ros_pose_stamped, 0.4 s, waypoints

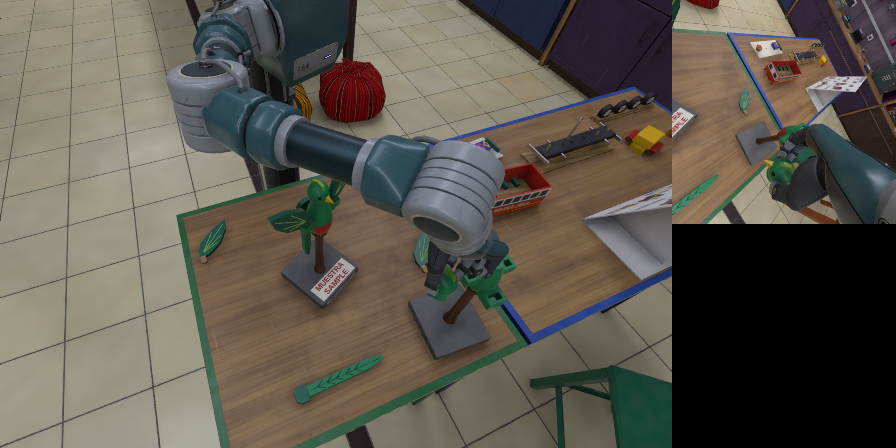R 672 -221 300, 17 -22 -96, 1 97 -22, 33, tips 14 22 125, 23 69 126, 6 70 126, -10 43 56, -22 42 51. Base. Camera 730 -495 748, -41 40 -81, 67 74 3
pose: {position: {x: 0.6722, y: -0.2211, z: 0.3005}, orientation: {x: -0.007, y: 0.990, z: -0.113, w: 0.086}}
gripper: {position: 0.0326}
thumb: {thumb_x: 0.0145, thumb_y: 0.0221, thumb_z: 0.1246}
index: {index_x: 0.0234, index_y: 0.0690, index_z: 0.1257}
middle: {middle_x: 0.0060, middle_y: 0.0704, middle_z: 0.1256}
ring: {ring_x: -0.0100, ring_y: 0.0434, ring_z: 0.0556}
little: {little_x: -0.0220, little_y: 0.0420, little_z: 0.0507}
base: {forward: 0.0000, left: 0.0000, turn_left: 0.000}

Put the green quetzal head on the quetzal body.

pose: {position: {x: 0.7020, y: -0.1328, z: 0.3422}, orientation: {x: 0.159, y: 0.987, z: -0.027, w: 0.001}}
gripper: {position: 0.0181}
thumb: {thumb_x: 0.0151, thumb_y: 0.0360, thumb_z: 0.1216}
index: {index_x: 0.0225, index_y: 0.0627, index_z: 0.1245}
middle: {middle_x: 0.0059, middle_y: 0.0629, middle_z: 0.1235}
ring: {ring_x: -0.0102, ring_y: 0.0437, ring_z: 0.0555}
little: {little_x: -0.0214, little_y: 0.0415, little_z: 0.0511}
